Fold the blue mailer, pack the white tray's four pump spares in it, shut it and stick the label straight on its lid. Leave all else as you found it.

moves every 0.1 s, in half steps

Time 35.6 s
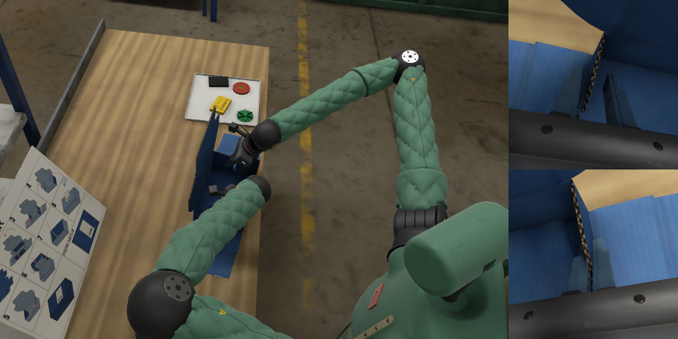C550 R502786495445583511519500598002e642706540 L489780438440579510517500598026e481682326

R501508499 L519486494498502486500
L523482493497500479500
L525482491496500477500
R501506499 L526468493496502474500e492506483
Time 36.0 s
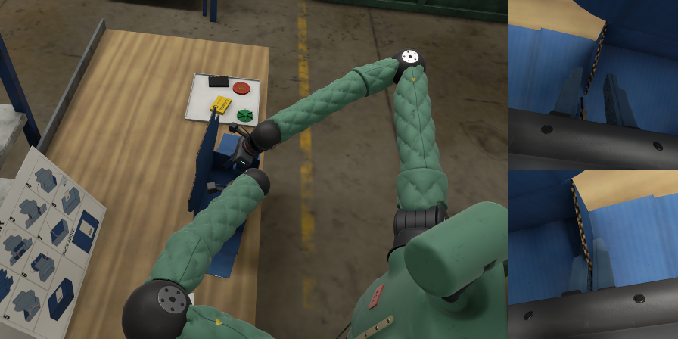C550 R502786495445583511519500598002e642706540 L495777437453588509518500598026e479683322

R501500499 L529438493496502469500
R503496506 L525428491493500466500
R505496520 L515444489493500466500
R507496532e518528505 L511466485493500466500
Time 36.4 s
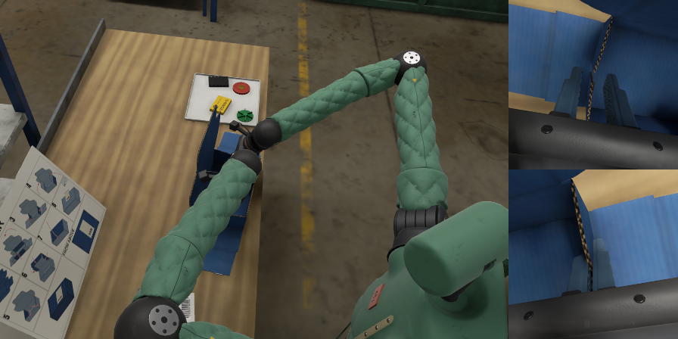C550 R502785498444582511519500598002e644707540 L498765435475597505519500598026e478684315

R507496534 L514480477493500466500
R506500524 L511492455495500470500
R504506510 L500500428496500471500e478540436
R501508499 L491502430496500477500
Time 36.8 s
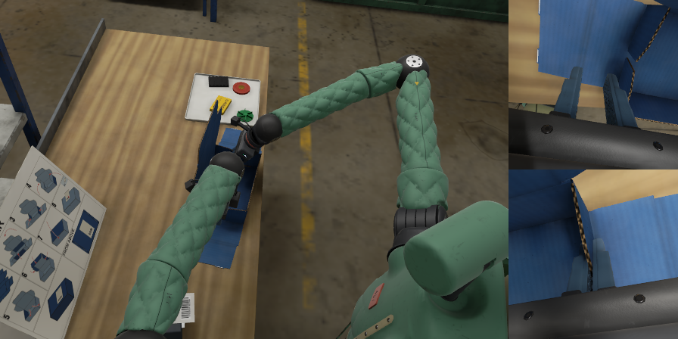C550 R503786502445583511519500598002e648711541 L499763424497600501519500598026e473690303

L495500464
R501508501 L502500493
hold
hold
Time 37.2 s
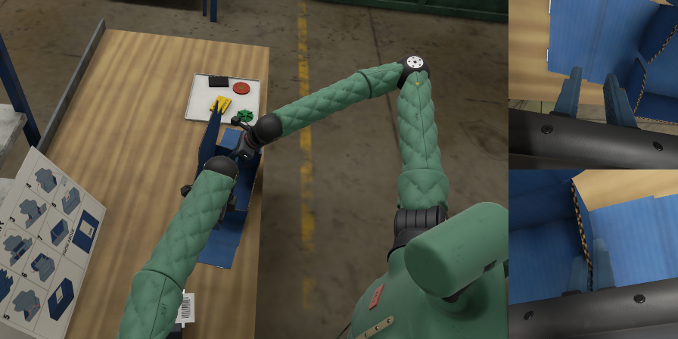C550 R503786502445583511519500598002e648712541 L499764422500600500519500598026e472692300

L491516463500498500474
L478534428
L473542414e490530423
L477546421
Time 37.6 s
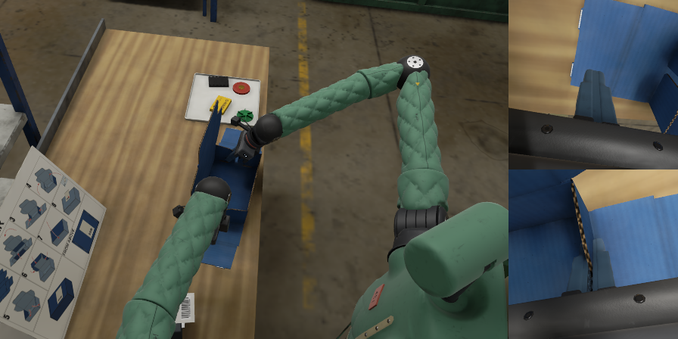C550 R503786502444582511519500598002e648712541 L495771408500600500518500598000e471696288

L486560440
L494574460
L497572473e489540488
L498560480e492532494
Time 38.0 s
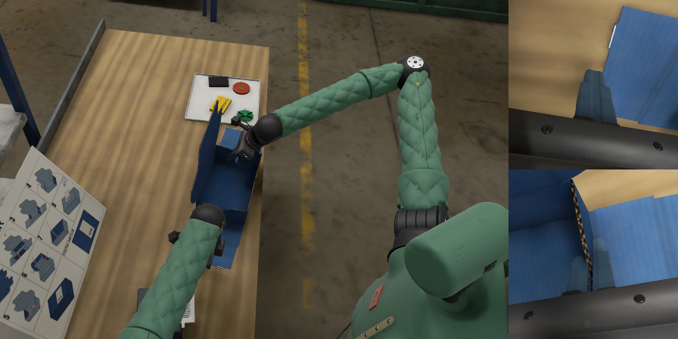C550 R503786502444582511519500598002e649712541 L493785401500600500518500598000e469704280

L499538490
L501522499
L504508510
L505500517
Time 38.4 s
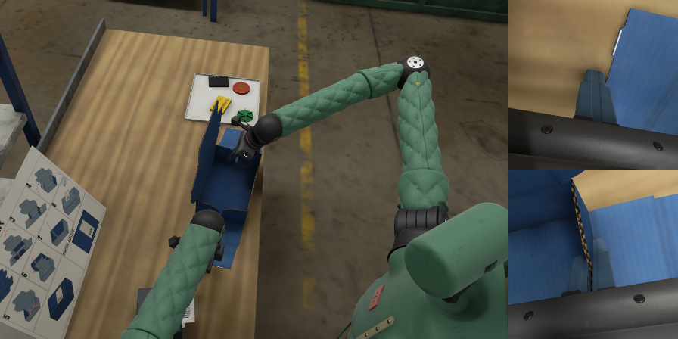C550 R503786502444582511519500598002e648712541 L493790401500600500518500598000e468707280

L505496517507498499500
L502488509514498498500
L501482507526500496500
L502478509534500493500
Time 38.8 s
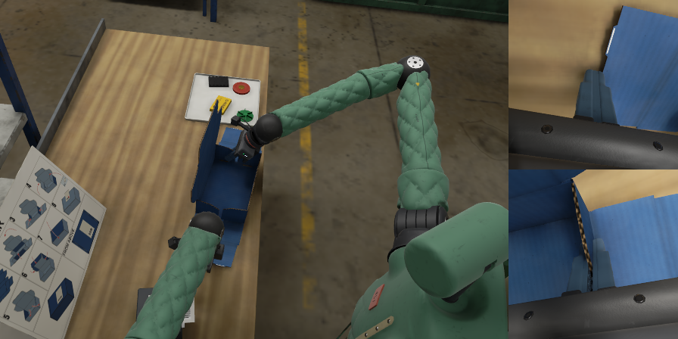C550 R503786502444582511519500598002e649712541 L493789403502600508517492598000e468709277

L502478509540500494500e503538435
L504478510540500494500e505542439
L504478513537500494500e504544445
L503484516534500493500
